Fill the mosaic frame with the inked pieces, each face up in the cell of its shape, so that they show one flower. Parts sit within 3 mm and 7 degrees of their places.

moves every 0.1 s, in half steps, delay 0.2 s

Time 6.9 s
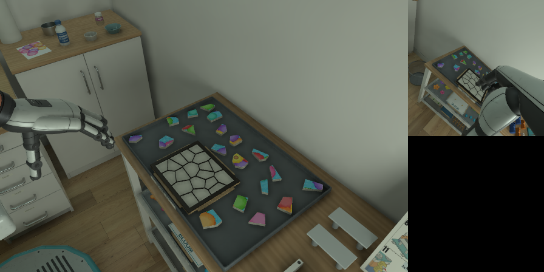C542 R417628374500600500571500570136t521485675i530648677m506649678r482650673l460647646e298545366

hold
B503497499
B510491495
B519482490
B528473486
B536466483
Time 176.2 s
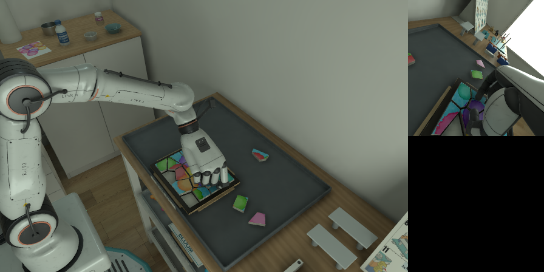C542 R500697408500600500558500418013t523542655i525588657m509564589r486561579l469559572e406583375

Rt500498500i500502500
Rt500498500i500503500
Rt500499500
Ri499502501
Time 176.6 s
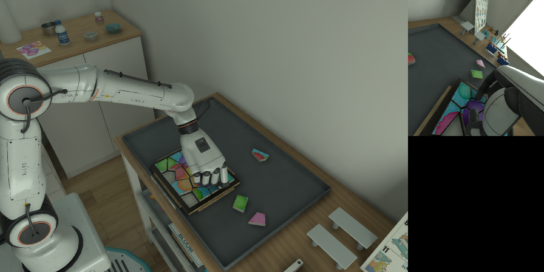C542 R500697408500600500558500418015t523541655i525590656m509564589r486561579l469559572e406583376

hold
Ri499502501
R499498498
R499490498
R503480497500498500500t500497500i499505501
R508474492500494500500m500499505r501498503l500498503
R521476480500484500500t500499500i500502500m500498510r501499505l500498505
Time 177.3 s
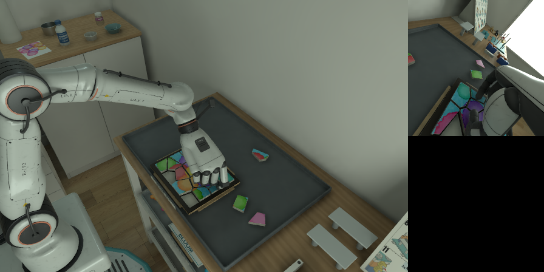C542 R500695408500600500558500419018t523540655i524593657m509564589r486561579l469559572e405583375

R543486459500468500500i500500499m500497511r501496507l500498508
R563496441500454500500t501501499m500500508r499498508l501498506
R576500430500444498500m500500506r499500505l501500504
R576502432500444498500r499501505l501500502
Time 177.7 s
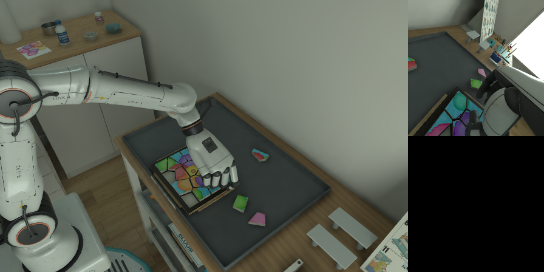C542 R509693401499600499574501433018t523539655i524595657m509561601r487557588l469556580e403581370

R558508446501456496500r500500503l500500502
R535514465501472496500m500500501r500500503l500500502
R514516483501488496500r500499502l501499502
R503510495
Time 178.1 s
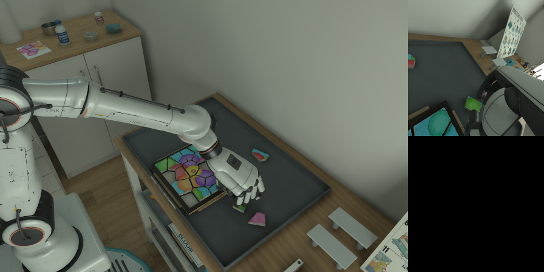C542 R521695389498600500592501462018t524539654i524595656m509561605r486558593l469556583e404581365

R500504498
hold
hold
hold
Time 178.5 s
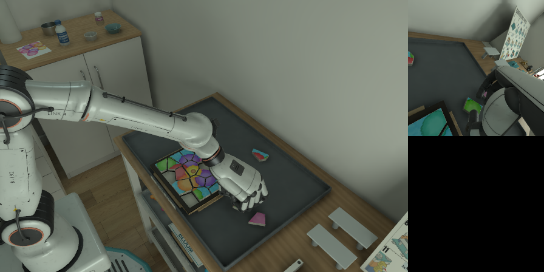C542 R522696388500600500593500462018t524539654i524595656m509561605r486557594l470555584e405581365

R498506500
R498514500
R498518500
R498514500t500502500i500497500
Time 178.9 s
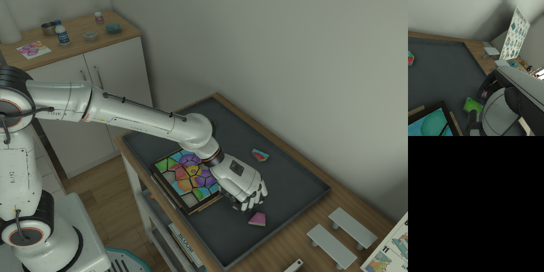C542 R522698388500600500593500462018t524539654i524595656m509561605r486557594l470555584e405581365

R498508500t500504500i500495500
R500504500
Rt500503500i500496500
Rt500499500i500499499
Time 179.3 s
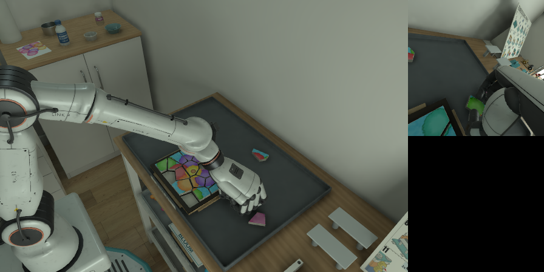C542 R522700389500600500593500462014t524541654i524592657m509561605r486557594l470555584e407582366

Rt500501499i500497499m500500498r500500498l500500498
Rt501504498i501495498m500500495r500500496l501500496
Ri501495498r500500496
Rt501506498i501494498m500500495r500500496l501501496
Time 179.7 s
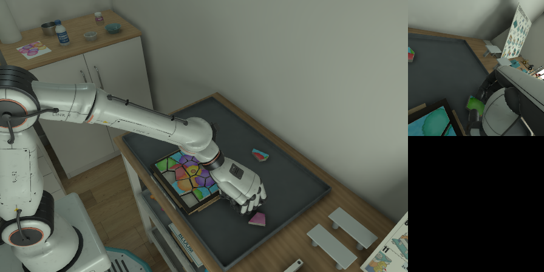C542 R522700389500600500593500462014t524541654i525591656m509561601r486557591l470555581e407582366

Rm500500496r500500496l501501496
R498498500m500500496r500500496
R498494500m500500496r500501496l500501497
R498486500m500500496r500501496l500501497
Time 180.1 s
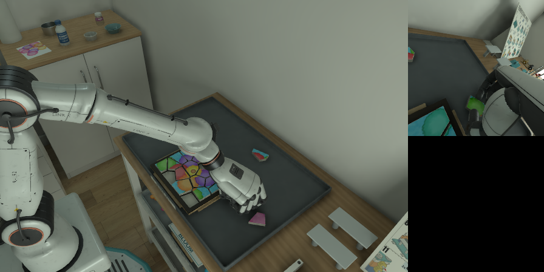C542 R522700389500600500593500462014t524541655i525591656m509562596r486557586l471556577e407582366

R498478500m500500496r499501496l500501497
R496470499500502500500m500501496r499501497l500501497
R494466499500510500500
R482472500500530500500m500502498r500502498l500501499
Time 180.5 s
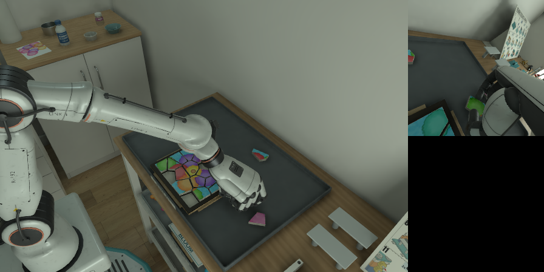C542 R522697389500600500592500462014t524541655i525591657m509562591r486558582l470558573e404581365

R467486502500550502500
R454494503500570502500
R448498504500584502500r499502499
R444502503500590502500
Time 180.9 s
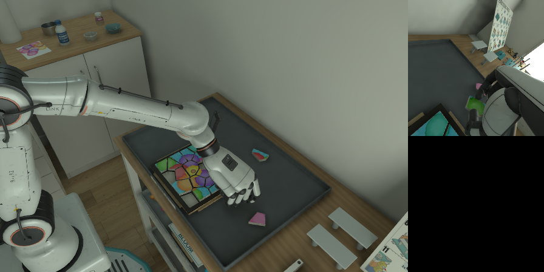C542 R516692389500600501573500432015t524541655i525591657m509564589r486559580l469559572e404581367

R442502503498592501500
R439502504499594504500
R439502504499594504500
R440502502499594504500
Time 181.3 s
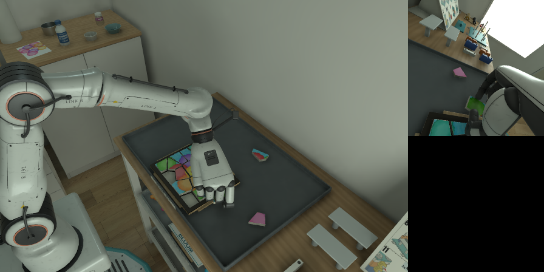C542 R503692390502600500513500401015t524541655i525591657m509564589r485561580l469559572e411584374

R442502503501594504500
R442502503501590504500
R444502501501586504500
R454504501501572504500
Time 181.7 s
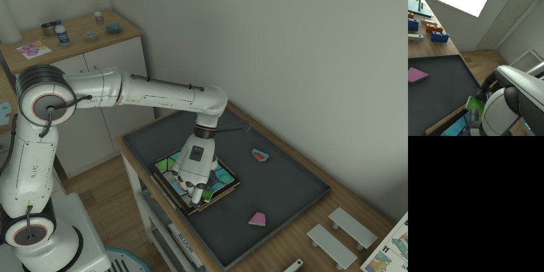C542 R491692390502600499446500416015t524541655i525591657m509564589r485561580l469559572e419588376

R467506500501554502500
R480510499501528502500
R490510498501512502500
R497506497
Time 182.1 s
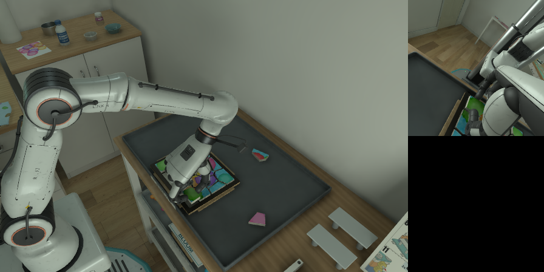C542 R483694391501600499418500443015t524541655i525591657m509564589r485561580l469559572e421589375

hold
hold
hold
R498502500
R498506500500498500500
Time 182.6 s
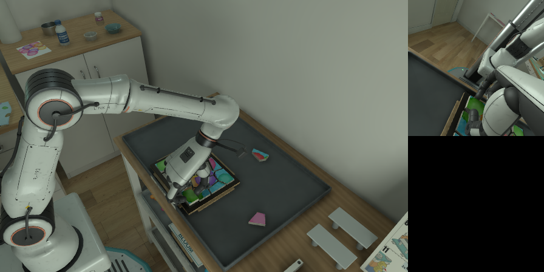C542 R483695391500600500417500445015t524541655i525591657m509564589r485561580l469559572e422589374

R498508500
R498506500
R500504500
R500504498t500505498i501496498
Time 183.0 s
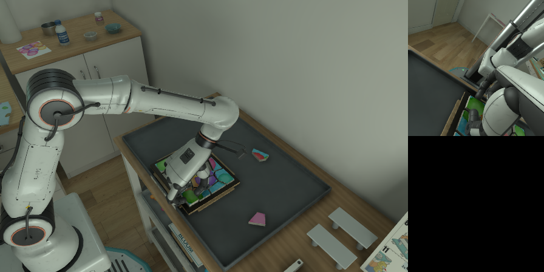C542 R483697391500600500417500444015t524541655i525591657m509564589r485561580l469559572e422589375

Rt500502499i500498499
R499502498t500499500i500501500
R498500500t500498500
Ri500502500
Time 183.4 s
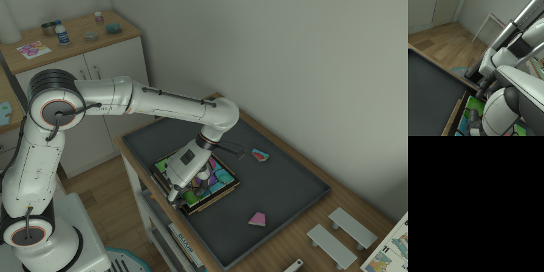C542 R483698391500600500417500444015t524541654i525591656m509564589r485561580l469559572e422589375

hold
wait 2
R499490498t500499500
R500482498t500497500i500502500r501500500l499500500
R505476497500498500500t500498500i500503500m500499506r501500504l499500503
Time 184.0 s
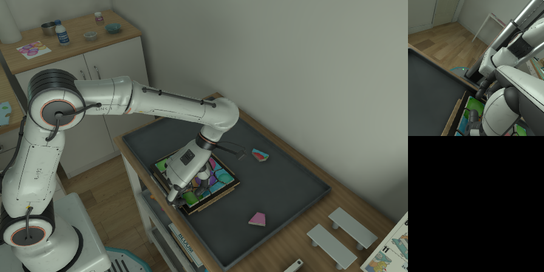C542 R483697391500600500417500444018t524539654i525593657m509564589r485561580l469559572e422589375

R514476495500494500500t500499500m500499508r501499506l500499505
R540484487500484500500m500500508r500495507l501497508
R567494477500472500500m500500508r499497507l501498505
R594500469500462500500m500499507r499499507l501500504
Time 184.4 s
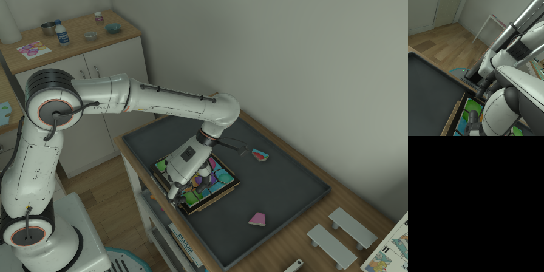C542 R487692390500600500421500439021t524537654i524596657m509563597r487558586l468557578e423590375

R607500464500456500500m500499506l501500502
R614500463499452498500r500500503l501500502
R612498463499454496500l501499502
R612498463499454496500r500500501
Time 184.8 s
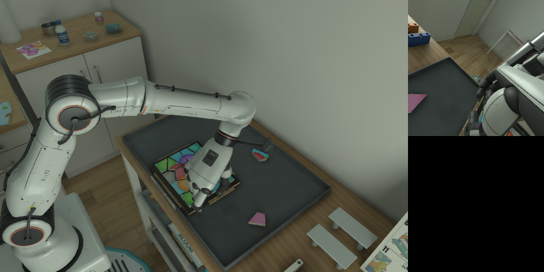C542 R506693383498600500440499420020t524537654i524596657m509562605r486557592l469557582e433596377

R602502467499458496500l500499501
R580510474499466496500l500500501
R556514482499476496500
R527514490499488496500
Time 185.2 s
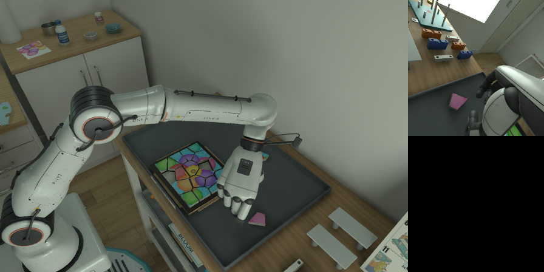C542 R529693376498600500468499405020t524537654i524596657m509562605r486557594l469556584e442603377

R509512496
R500506500501498496500
R500500500
hold
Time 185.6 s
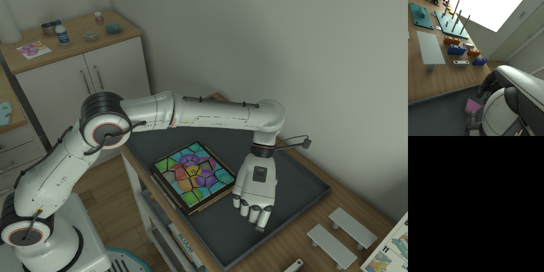C542 R535697374499600499476499403020t524537654i524596657m509562605r486557594l469556584e443605377

hold
R498506501
R498514501
R498518500
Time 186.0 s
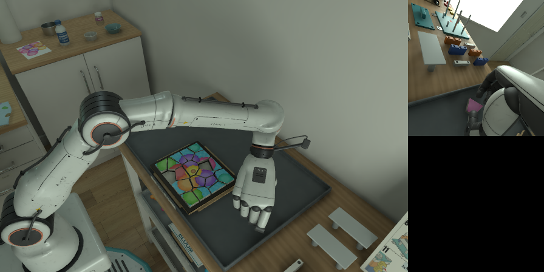C542 R535697374500600500476500403020t524537654i524596657m509562605r486557594l469556584e443605377

R496514499t500503500i500497500
R496508499t500505500i500495500
R498502500i500495500
Rt500503500i500499500
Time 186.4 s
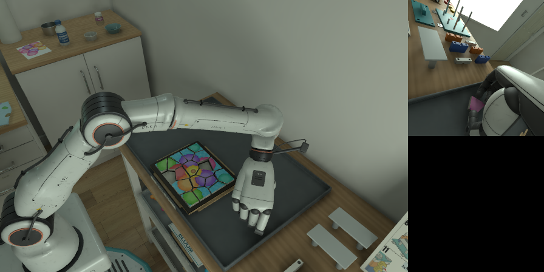C542 R535701374500600500476500403016t524540654i524592657m509562605r486557594l469556584e443605377

Rt500500499i500498499
Rt500502499i501496498m500500497r500500497l501500497
Rt500504498i501494497m500499495r500500496l501501496
Rr500500496
Rt501506498i501493498m500500495r500500496l501501496
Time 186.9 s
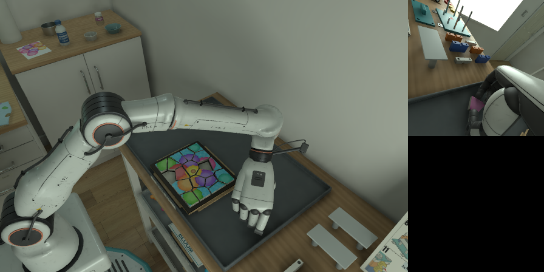C542 R535701374500600500476500403016t524540654i525592656m509562603r486557592l470556583e443605377

Rm500500495r500500496
Ri501494498m500500496r500501496l500501497
R498494500m500500496r500501496l500501497
R498486500m500500496r500501496l500501497
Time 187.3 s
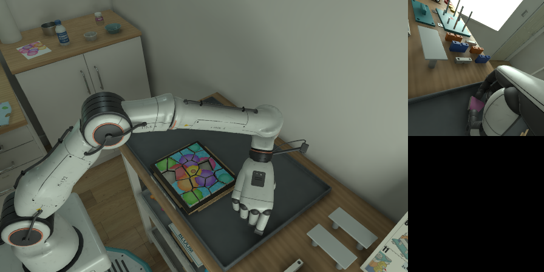C542 R535701374500600500476500403015t524540655i525591657m509561597r486557587l470557578e443605377

R498478500m500500496r500501496l500501497
R498470501500498500500m500501497l500501497
R492466506500492500500m500502498r499502498
R480474522500474500500
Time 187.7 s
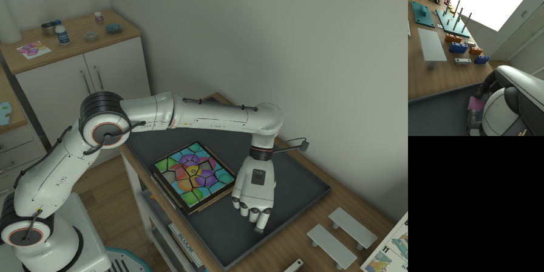C542 R535697374500600500477500403015t525540655i525591657m509561592r486558582l469559574e442604377

R466484539500454500500m500502498r499502499
R453492559500432500500
R442494570498416500500
R437496575500412500500
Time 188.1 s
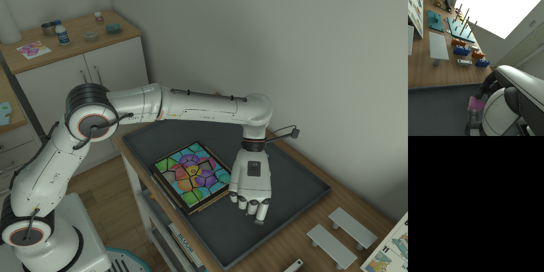C542 R528693383499600500510500401017t525540655i525591657m509564589r485560580l469559572e430594377

R436498577500412500500
R436498577502410499500
R436498577502408499500
R437496575502410500500
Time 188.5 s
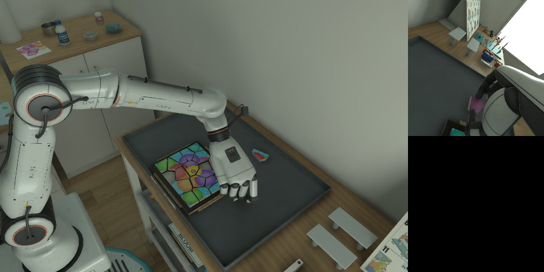C542 R517693397499600499564499423017t525540655i525591657m509565589r485561580l469559572e408583372

R436498577502410500500
R439498574504412501500
R443498569504416501500
R455500553504432501500
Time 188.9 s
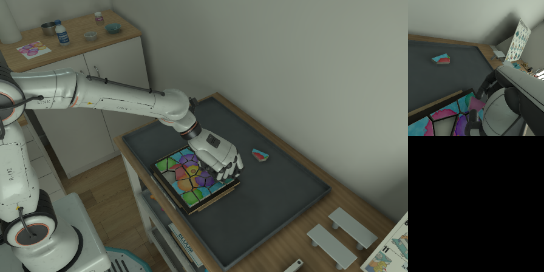C542 R502693416500600498599500489017t525540655i525591657m509565589r485561580l469559572e393579364

R468506538504452501500
R485508521504474501500
R494510509504490501500
R498506500503498503500
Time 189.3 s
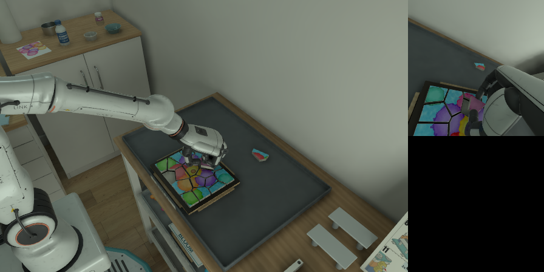C542 R495694425501600498597500526017t525540655i525591657m509565589r485561580l469559572e389578361

hold
hold
hold
R500502500
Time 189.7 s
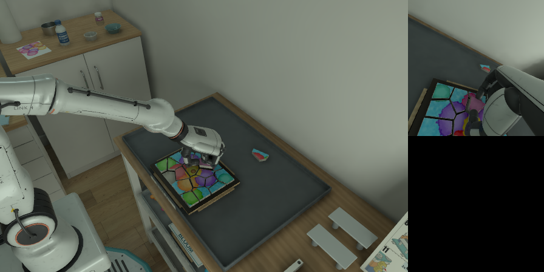C542 R494695426500600499596500528017t525540655i525591657m509565589r485561580l469559572e390578362

R500506500
R500508500500498500500
R498508500
R499506498
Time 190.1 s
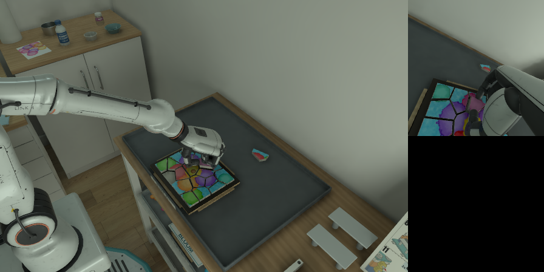C542 R494696426500600500596501528017t525540655i525591657m509565589r485561580l469559572e390578362

R500504498t500505498i501496498r500501499
R500502498t500502499i500498499r500500499
Rt500499500i500501500r500499500
Ri500502500r500499500
